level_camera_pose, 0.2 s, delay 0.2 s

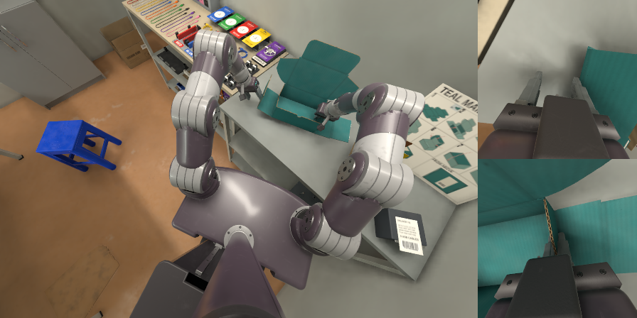R 406 684 497, 3 91 41, 93 13 -35, 7. L 81 662 608, 43 90 10, 86 -38 -34, 60. Base. Camera 709, 0 93 36, 100 0 0
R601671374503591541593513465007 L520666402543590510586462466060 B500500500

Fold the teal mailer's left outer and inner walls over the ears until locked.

R600672375513592537593501464000 L532664397553584510582452468060
